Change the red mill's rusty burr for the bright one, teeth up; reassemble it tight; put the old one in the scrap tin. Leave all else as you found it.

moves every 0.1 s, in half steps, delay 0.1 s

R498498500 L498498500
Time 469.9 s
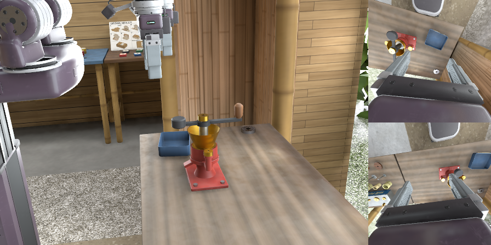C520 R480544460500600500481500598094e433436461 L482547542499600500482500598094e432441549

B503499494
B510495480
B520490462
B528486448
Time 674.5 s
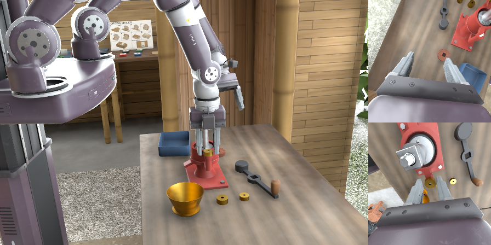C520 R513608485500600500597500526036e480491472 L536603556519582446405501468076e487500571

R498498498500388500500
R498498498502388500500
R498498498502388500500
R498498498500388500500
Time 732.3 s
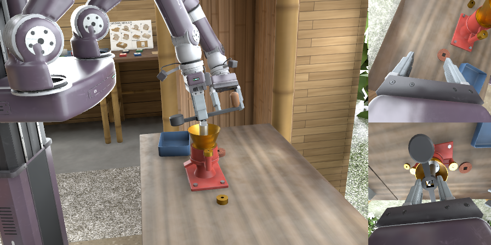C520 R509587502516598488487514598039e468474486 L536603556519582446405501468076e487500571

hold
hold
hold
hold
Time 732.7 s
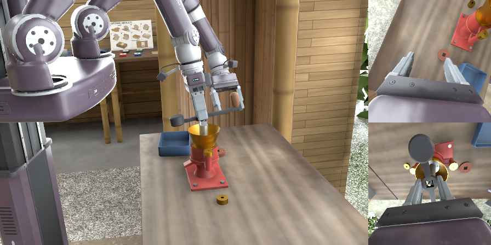C520 R509587502517598488487515598039e468474486 L536603556519582446405501468076e487500571

R500500500
R502502498
R502502496
R504500494
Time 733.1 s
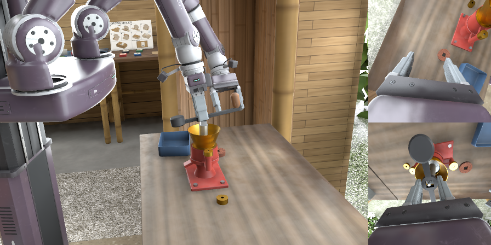C520 R510588502517598488487515598039e469475486 L536603556519582446405501468076e487500571

R504498494
R502498496
R502500496500502500500
R502502496504502504500
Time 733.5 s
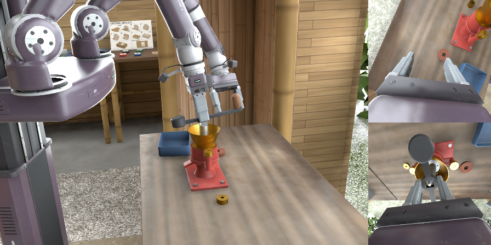C520 R510589502516598488487514598039e469475486 L536603557519582446405501468076e487500571

R500504498508500510500
R500506498510500512500
R498506498512500514500
R498504498512500512500
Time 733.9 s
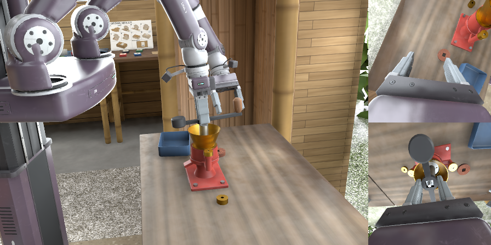C520 R511590502507600495487506599039e473476483 L536603556519582446405501468076e487500571

R496506498510500512500
R496506500506500508500
R498504500504500504500
R498502498
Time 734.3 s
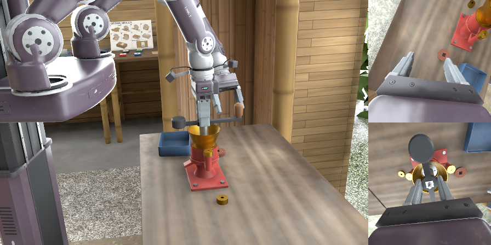C520 R510592502501600500486500599039e475478482 L536603556519582446405501468076e487500571

hold
hold
R498500498500500500510
R498496498500500500519
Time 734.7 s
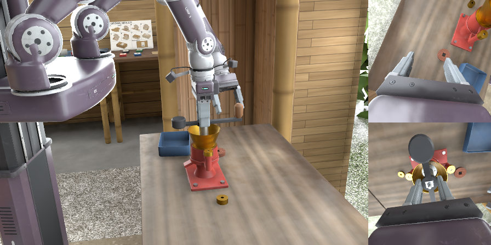C520 R510592502500600500486500599042e475478481 L536603556519582446405501468076e487500571

hold
R496494498
R496486498
R498474498500498500500
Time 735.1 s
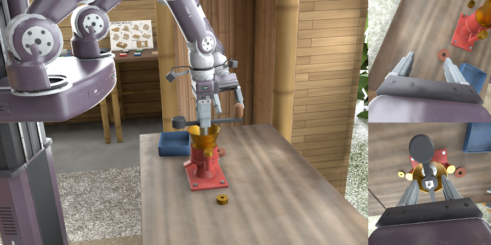C520 R510591502500600500486500599058e475477481 L536603556519582446405501468076e487500571

R500462494500486500500
R502456486500470500500
R508458462500454500500
R516468436500440500500
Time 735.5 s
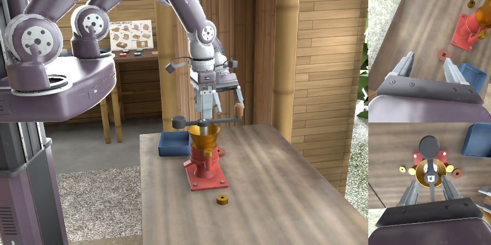C520 R511582498500600500467500594058e472471477 L536603557519582446405501468076e487500571

R524490408500432500500
R528512388500430500500
R530530382500428498500
R528546388498424498484
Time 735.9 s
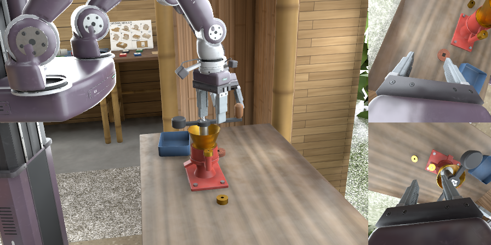C520 R517584477500600501425499566058e477471465 L536603556519582446405501468076e487500571

R520572414498420498500
R512600446498418498500
R504618472498422498500
R500622490498428498500
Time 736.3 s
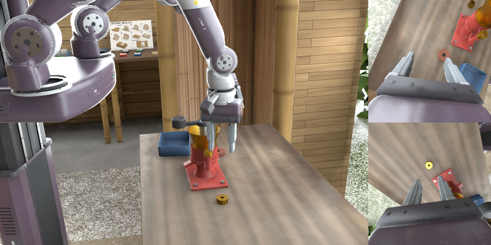C520 R521603464500600501401500514042e487486459 L536603556519582446405501468076e487500571

R496612498500438498500
R496594500500448498500
R496566500500462498500
R498540500500476498500
